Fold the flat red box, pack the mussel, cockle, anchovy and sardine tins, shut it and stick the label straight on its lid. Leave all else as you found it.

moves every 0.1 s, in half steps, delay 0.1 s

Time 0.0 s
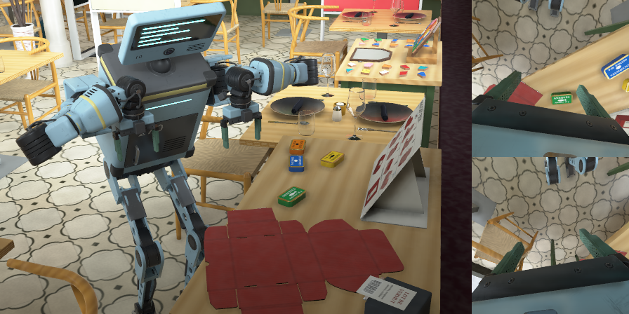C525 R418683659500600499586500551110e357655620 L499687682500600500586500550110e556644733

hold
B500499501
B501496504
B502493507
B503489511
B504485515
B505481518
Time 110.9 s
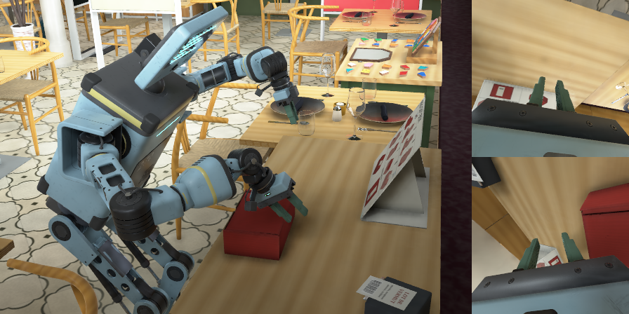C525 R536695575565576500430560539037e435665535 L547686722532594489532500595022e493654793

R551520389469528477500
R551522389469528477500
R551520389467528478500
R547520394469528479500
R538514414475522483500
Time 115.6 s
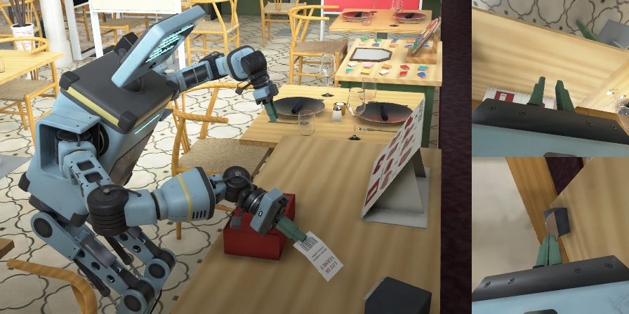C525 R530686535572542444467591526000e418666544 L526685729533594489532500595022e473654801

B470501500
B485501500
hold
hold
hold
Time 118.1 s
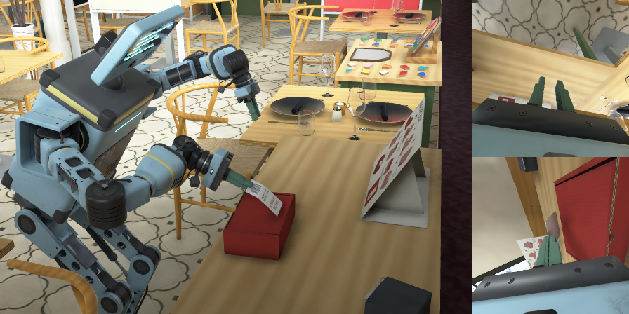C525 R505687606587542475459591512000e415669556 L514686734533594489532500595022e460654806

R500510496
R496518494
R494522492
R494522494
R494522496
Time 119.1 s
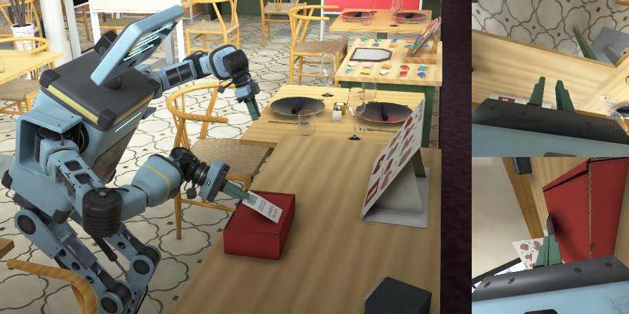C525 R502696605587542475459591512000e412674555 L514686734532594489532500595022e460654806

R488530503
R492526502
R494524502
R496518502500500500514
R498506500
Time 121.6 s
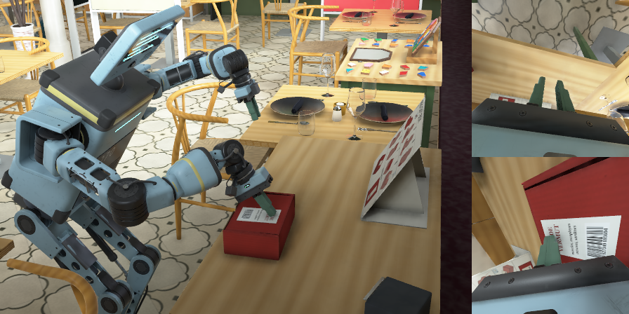C525 R520707602556582485421558522000e427675567 L513686734533594489532500595022e460654806

hold
R498504500
R494496500
R470494507
R451494512
R457502512
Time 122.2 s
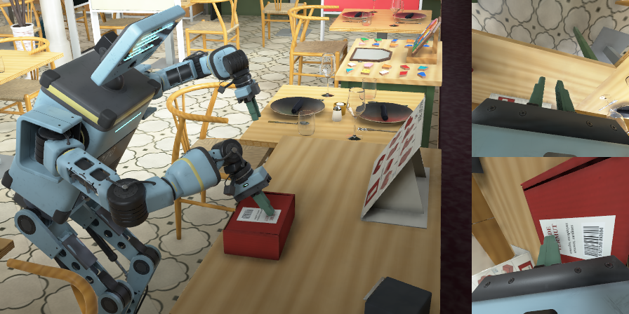C525 R517706602555582485421557522000e425675566 L514686734532594489532500595022e460654806

R474512507
R490518504
R498516500
R498516500
hold
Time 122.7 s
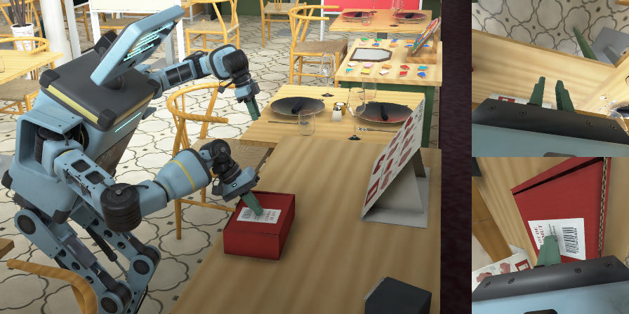C525 R511707604556581484422558522000e422677563 L514686734533594489532500595022e460654806

hold
R498506500
R492496502
R470494507e491490488
R451494512
R457502512
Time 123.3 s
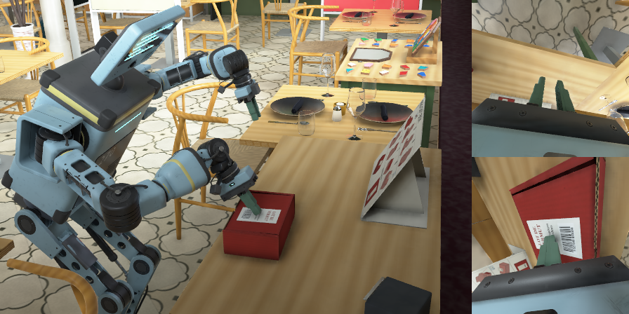C525 R508706605555582484421558522000e421676562 L514686734532594489532500595022e460654806

R476510507
R490514504
R498516502
hold
hold
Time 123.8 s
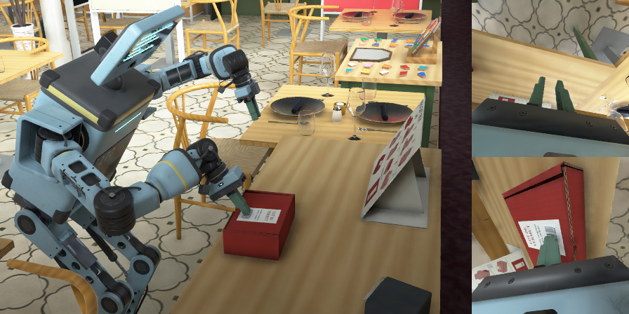C525 R502707606556581484422559522000e419677560 L514685734533594489532500595022e460654806

hold
R498490500 L502500500500500500540
R494464494500500504540 L500500500500500500540
R478438465500500502540 L500500500500500500540
R459430436500500500540 L500500500500500500540
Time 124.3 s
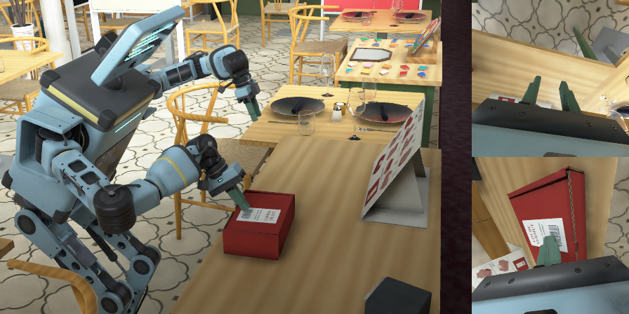C525 R500702605555582484421558522006e419675560 L514686734532594489532500595045e460654806

R446434419502500500540 L498500498500500500528
R444440415502500500540
R444444413500500500538e420464454 L500500500
R444446417
R455456432
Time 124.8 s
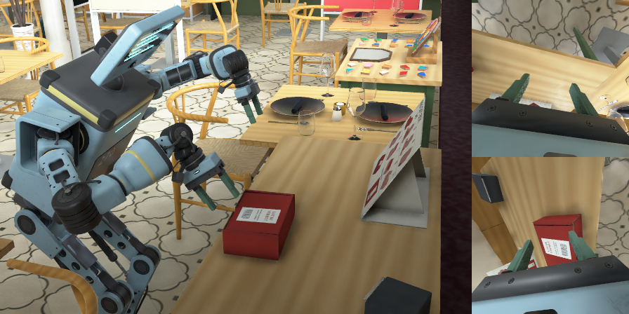C525 R485685583556582484421558522078e400666547 L514686734532594489532500595080e460654806

R467468450
R485484475
R496496492
hold
hold
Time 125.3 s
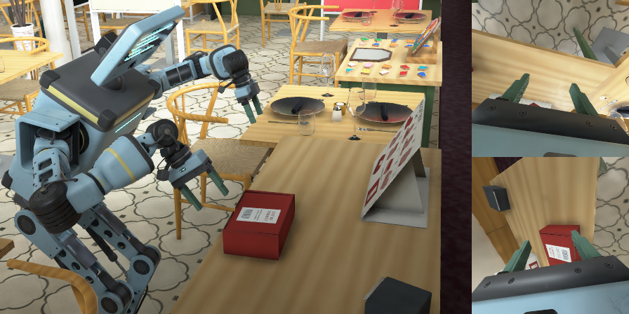C525 R479679574556582485421558522080e389663542 L514686734532594489532500595080e460654806

hold
hold
hold
hold
hold
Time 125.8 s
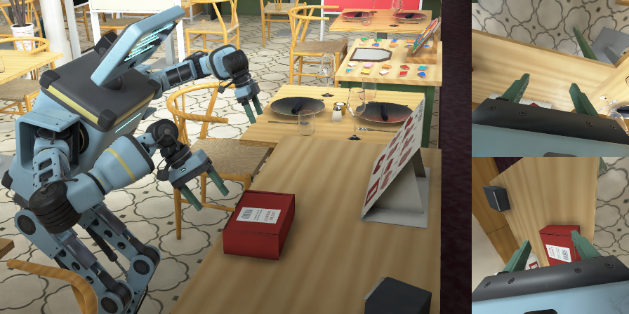C525 R479679574556582484421558522080e389663542 L514686734532594489532500595080e460654806

done
